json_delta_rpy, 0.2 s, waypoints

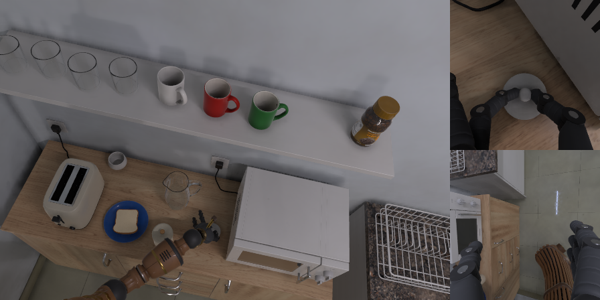R 419 -370 513, 41 1 -91, -62 -73 -28, 126, tips 0 -75 145, 23 74 147, 0 74 147, -23 74 147. L 661 359 35, 57 12 -81, 20 -98 0, 13, tips 0 17 144, 23 -98 133, 0 -15 146, -23 -98 133. Camera 285 31 1574, 37 36 -86, 82 -56 12

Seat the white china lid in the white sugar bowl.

{"right": {"position": {"x": -0.3, "y": -0.1, "z": 0.1}}, "left": {"position": {"x": 0.2, "y": 0.0, "z": 6.6}, "rotation": {"roll": -0.1, "pitch": -0.1, "yaw": 0.0}, "grip": 0.00, "thumb": {"thumb_x": 0.0, "thumb_y": -15.1, "thumb_z": -6.2}, "index": {"index_x": 0.0, "index_y": 6.0, "index_z": 5.0}, "middle": {"middle_x": 0.0, "middle_y": 23.2, "middle_z": -11.3}, "ring": {"ring_x": 0.0, "ring_y": 6.0, "ring_z": 5.0}}}
